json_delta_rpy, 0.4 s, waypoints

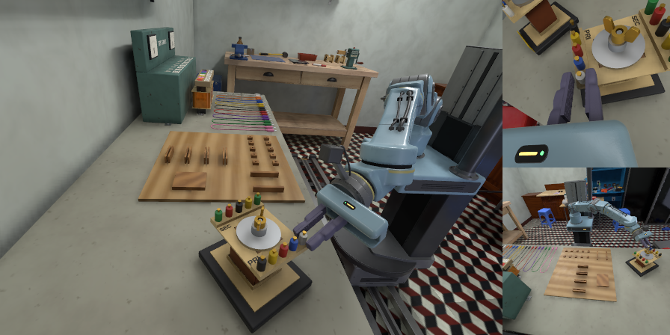R 686 621 115, 79 46 -41, 50 -87 -1, 16. Base. Camera 809 878 377, -11 -85 -51, -99 7 9

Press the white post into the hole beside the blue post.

{"arm": {"position": {"x": -0.4, "y": -0.9, "z": 16.0}, "rotation": {"roll": -0.1, "pitch": 0.1, "yaw": 0.1}}, "base": {"forward": 0.0, "left": 0.1, "turn_left": 0.0}}
